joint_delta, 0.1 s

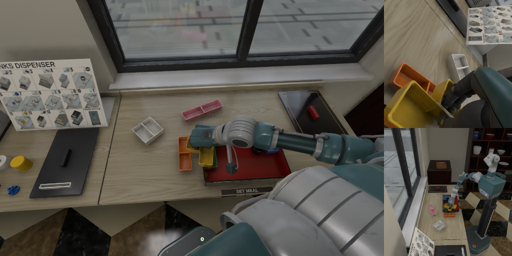R joints -21 67 -11 129 44 -36 -15, 383 -222 103, 28 -13 -95, 58 81 6, 0, tips 15 38 124, 23 52 125, 7 53 125, -10 43 56, -22 42 51. Torso joints 752. Base. Head -29 56. Camera 114 -40 701, 49 -27 -83, -49 -87 0

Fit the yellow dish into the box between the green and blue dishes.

R437450573518408449596500t501516494i498492497m499492496r500500500l500500500 B500500500
